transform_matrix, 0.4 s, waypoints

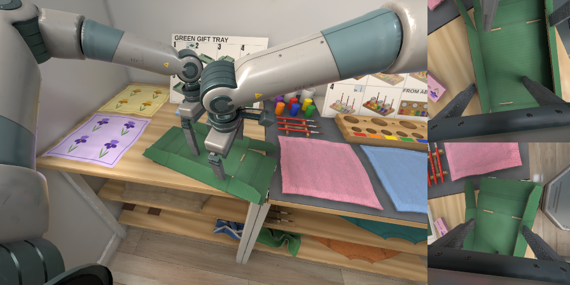R 493 109 62, 33 -3 -95, -94 10 -33, 128. L 580 223 21, 5 -14 -99, -99 13 -7, 126. Base. Head 20 42. Camera 131 29 445, 70 25 -67, 34 -94 0
right matrix: -0.102 -0.940 0.325 0.493 -0.995 0.096 -0.032 0.109 -0.001 -0.327 -0.945 0.062; gripper: 0.128
left matrix: -0.142 -0.989 0.052 0.580 -0.981 0.133 -0.144 0.223 0.135 -0.071 -0.988 0.021; gripper: 0.126
base: 0.000 0.000 0.000
head: 0.349 0.734

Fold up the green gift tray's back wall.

right matrix: -0.105 -0.935 0.340 0.500 -0.994 0.100 -0.032 0.109 -0.004 -0.341 -0.940 0.057
left matrix: -0.145 -0.986 0.083 0.580 -0.979 0.131 -0.155 0.223 0.142 -0.104 -0.984 0.009; gripper: 0.128
head: 0.344 0.718
